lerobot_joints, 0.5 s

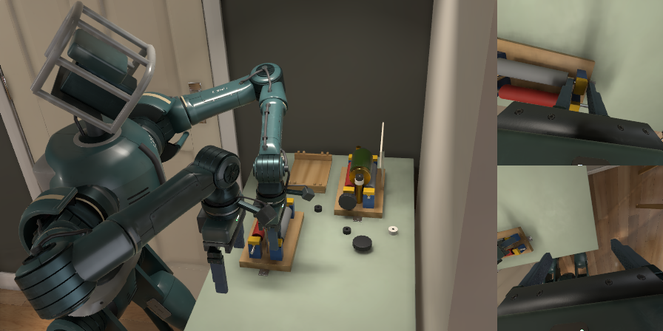R joints 133 51 -108 117 -60 93 -118, 363 -201 270, 0 -1 -100, 0 -100 1, 110. L joints 102 32 -109 117 93 -75 83, 375 96 77, 0 0 -100, 0 -100 0, 27. Torso joints 380. Base. Camera 635 -919 957, -25 81 -53, 97 23 -9
{"right_j1.pos": 132.7, "right_j2.pos": 50.6, "right_j3.pos": -108.1, "right_j4.pos": 116.7, "right_j5.pos": -59.8, "right_j6.pos": 93.1, "right_j7.pos": -117.5, "right_grip.pos": 100, "left_j1.pos": 101.9, "left_j2.pos": 32.4, "left_j3.pos": -109.0, "left_j4.pos": 117.1, "left_j5.pos": 93.3, "left_j6.pos": -74.6, "left_j7.pos": 82.5, "left_grip.pos": 24, "t1.pos": 380.2, "forward.pos": 0.0, "left.pos": 0.0, "turn_left.pos": 0.0}

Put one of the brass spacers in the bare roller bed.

{"right_j1.pos": 132.6, "right_j2.pos": 50.5, "right_j3.pos": -108.1, "right_j4.pos": 116.7, "right_j5.pos": -59.8, "right_j6.pos": 93.0, "right_j7.pos": -117.5, "right_grip.pos": 100, "left_j1.pos": 105.1, "left_j2.pos": 38.9, "left_j3.pos": -105.7, "left_j4.pos": 116.6, "left_j5.pos": 98.9, "left_j6.pos": -79.6, "left_j7.pos": 65.2, "left_grip.pos": 29, "t1.pos": 380.3, "forward.pos": -0.1, "left.pos": 0.1, "turn_left.pos": 0.0}
